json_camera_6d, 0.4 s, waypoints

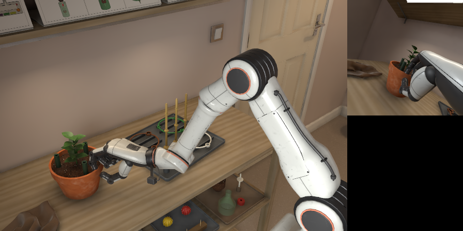R -256 199 1179, -68 61 42, -68 -73 -5, 1, tips 25 53 153, 24 87 160, 9 62 99, -14 58 88, -30 56 79. Camera 887, 1 -85 -52
{"arm": {"position": [-0.256, 0.199, 1.179], "rotation": [-0.275, 0.315, -0.908, -0.681, -0.731, -0.048], "gripper": 0.001, "thumb": [0.025, 0.053, 0.153], "index": [0.024, 0.087, 0.160], "middle": [0.009, 0.062, 0.099], "ring": [-0.014, 0.058, 0.088], "little": [-0.030, 0.056, 0.079]}}

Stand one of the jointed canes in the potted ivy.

{"arm": {"position": [-0.209, 0.211, 1.160], "rotation": [-0.261, 0.315, -0.913, -0.685, -0.727, -0.055], "gripper": 0.000, "thumb": [0.026, 0.056, 0.151], "index": [0.027, 0.075, 0.153], "middle": [0.009, 0.062, 0.097], "ring": [-0.014, 0.058, 0.087], "little": [-0.029, 0.057, 0.078]}}
